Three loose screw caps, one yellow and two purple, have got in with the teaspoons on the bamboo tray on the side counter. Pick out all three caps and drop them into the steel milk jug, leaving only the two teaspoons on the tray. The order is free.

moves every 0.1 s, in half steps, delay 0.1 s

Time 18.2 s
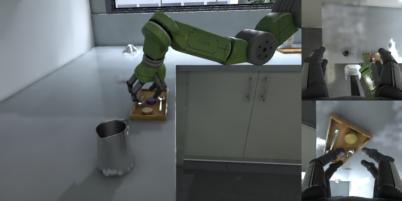C525 R492574421480586546408500460050t518467647i518533647m482532647r482468647e577536415 L464460367467594509512495599126t518574647i518426647m482426647r482574647e542450345

hold
hold
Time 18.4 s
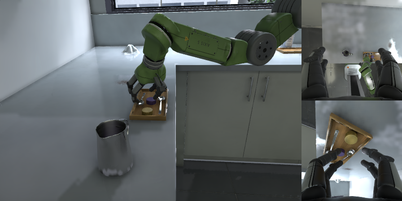C525 R492574421480586546408500460050t518467647i518533647m482532647r482468647e577536415 L464460367467594509512495599126t518574647i518426647m482426647r482574647e542450345

hold
R503518500
R504538501498500499500
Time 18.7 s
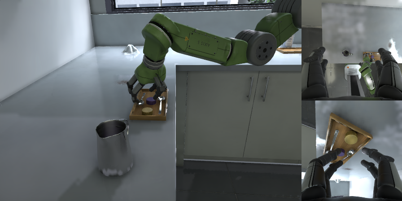C525 R492575421480586546408500460050t518467647i518533647m482532647r482468647e578536415 L464460367467594509512495599126t518574647i518426647m482426647r482574647e542450345

R504542501
R503536500
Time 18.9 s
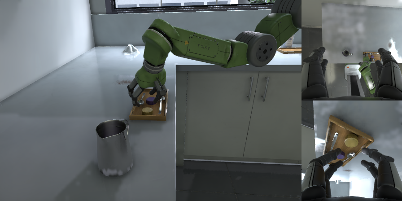C525 R493580421481587546408501460050t518467647i518533647m482532647r482468647e578538415 L464460367467594509512495599126t518574647i518426647m482426647r482574647e542450345

R503526500499500502500
R503514500
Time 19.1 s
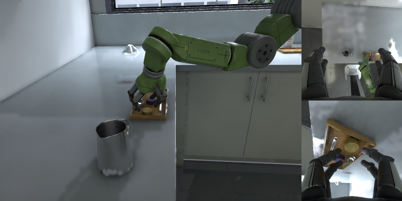C525 R493584421481587546408501460050t518467647i518533647m482532647r482468647e578539415 L464460367467594509512495599126t518574647i518426647m482426647r482574647e542450345

R502504501
hold
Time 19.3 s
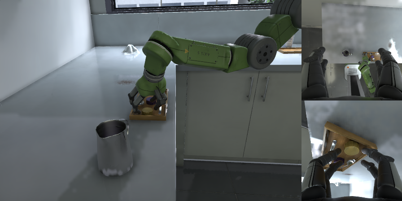C525 R493585421480587546408500460050t518467647i518533647m482532647r482468647e579539415 L464460367467594509512495599126t518574647i518426647m482426647r482574647e542450345

hold
Rt500508500i500492500
Ri500490501
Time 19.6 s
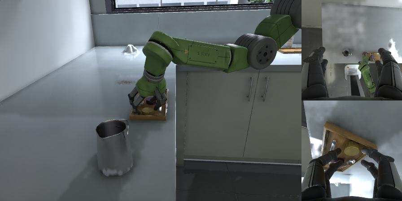C525 R493585421480587545408500460049t518467647i518533647m482532647r482468647e579539415 L464460367467594509512495599126t518574647i518426647m482426647r482574647e542450345

Ri500490500
Ri500491500
